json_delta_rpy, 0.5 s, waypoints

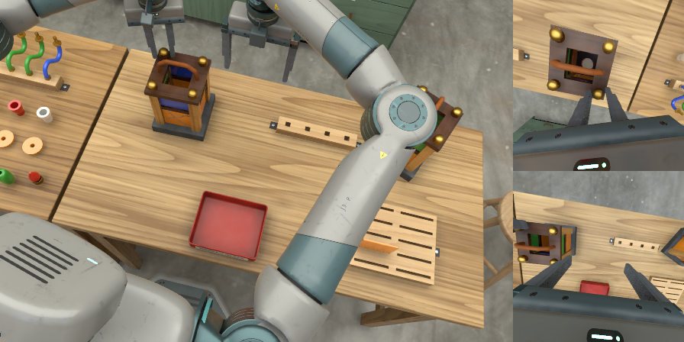R 665 -123 296, 0 0 -100, 0 -100 0, 128. L 718 132 210, 0 0 -100, -38 93 0, 34. Base. Camera 74 -196 1053, 41 2 -91, 22 -97 8

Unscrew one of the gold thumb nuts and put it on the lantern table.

{"right": {"position": {"x": 0.0, "y": -0.2, "z": -0.2}, "rotation": {"roll": 0.0, "pitch": -0.1, "yaw": 0.0}}, "left": {"position": {"x": 0.2, "y": -0.5, "z": -0.1}, "rotation": {"roll": 0.0, "pitch": -0.1, "yaw": -16.0}, "grip": 0.02}}
